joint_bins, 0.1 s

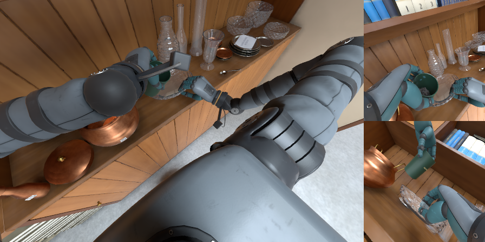R joints 12 99 -72 123 81 60 -21, 378 -274 889, 79 26 -55, 49 27 83, 0, tips 19 41 122, 21 57 124, 7 51 125, -12 53 122, -27 54 109. L joints 92 7 -79 120 37 -81 96, 377 -175 1026, 21 -44 -87, -87 32 -37, 59, tips 16 -11 125, 21 -85 125, 3 -86 125, -13 -83 122, -28 -82 109. Torso joints 660. Camera 104 -44 1282, 37 -30 -88, -63 -77 0

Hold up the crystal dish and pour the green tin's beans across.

128 130 129 127 120 128 135 0 128 128 128 128 128 128 128 128 128 128 128 128 128 128 128 133 127 126 123 132 135 113 116 128 128 128 128 128 128 128 128 128 128 128 128 128 128 128 128
